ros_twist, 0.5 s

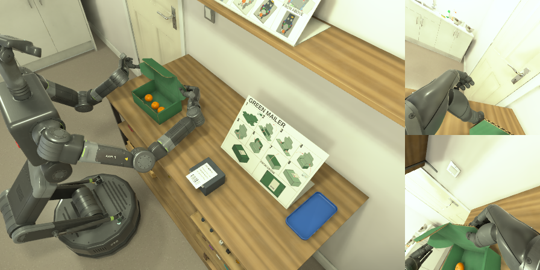R 653 -122 997, -17 97 -15, 99 17 0, 0, tips 16 37 124, 22 49 125, 4 50 125, -12 68 121, -29 49 109. L 569 221 985, 89 22 -41, 25 -97 1, 69, tips 14 -2 124, 21 -86 125, 4 -86 126, -12 -87 122, -27 -88 109. Base. Camera 98 -1038 1932, 38 51 -78, 80 -60 0

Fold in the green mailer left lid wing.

right_twist: {linear: {x: 0.000, y: 0.001, z: 0.000}, angular: {x: 0.00, y: 0.00, z: 0.00}}
right_gripper: {position: 0.000}
right_thumb: {thumb_x: -0.001, thumb_y: 0.000, thumb_z: -0.002}
right_index: {index_x: 0.001, index_y: 0.004, index_z: 0.003}
right_middle: {middle_x: 0.000, middle_y: 0.000, middle_z: 0.000}
right_ring: {ring_x: 0.000, ring_y: -0.006, ring_z: 0.000}
right_little: {little_x: -0.001, little_y: -0.002, little_z: 0.000}
left_twist: {linear: {x: 0.000, y: 0.000, z: 0.000}, angular: {x: 0.00, y: 0.00, z: 0.00}}
left_gripper: {position: 0.069}
left_thumb: {thumb_x: 0.003, thumb_y: -0.010, thumb_z: 0.001}
left_index: {index_x: 0.000, index_y: 0.000, index_z: 0.000}
left_middle: {middle_x: 0.000, middle_y: 0.000, middle_z: 0.000}
left_ring: {ring_x: 0.000, ring_y: 0.000, ring_z: 0.000}
left_little: {little_x: 0.000, little_y: 0.000, little_z: 0.000}
cmd_vel: {linear: {x: 0.000, y: 0.000}, angular: {z: 0.000}}
